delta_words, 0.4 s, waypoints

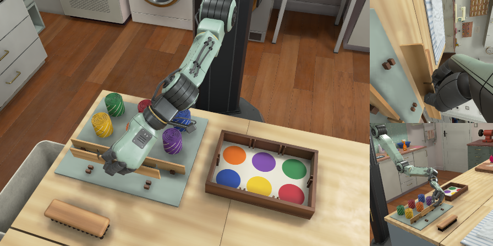R -206 708 473, -68 71 21, -30 -1 -95, 0, tips 19 47 148, 31 65 150, 8 66 149, -13 49 72. Camera 801, -2 76 65, 100 3 0

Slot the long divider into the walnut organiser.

R right 70 up 35 tipleft 1t503524490i497487495m499489494r500501497
